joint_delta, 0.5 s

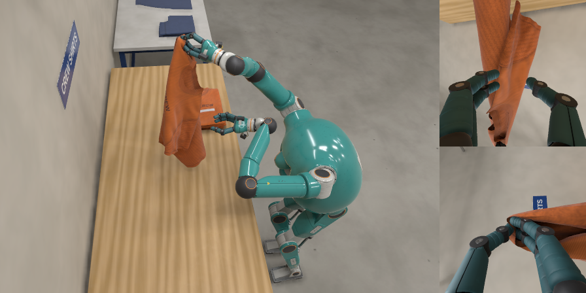R joints 159 37 -78 52 -156 96 54, 594 -167 1582, 76 -64 13, 9 -10 -99, 0, tips 0 -4 145, 12 3 147, -12 5 148. L joints 118 36 -52 129 -150 104 169, 474 -77 1210, 92 -35 -18, 36 93 0, 45, tips 0 32 145, 12 -30 147, -12 -30 147. Torso joints 411. Base. Camera 664 1175 2375, -12 -69 -72, -99 14 3

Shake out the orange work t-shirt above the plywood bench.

R512454412414509492524500t500529480i500476486m500474485 L549401450397451578532501t500500500i500500500m500500500 B500500500
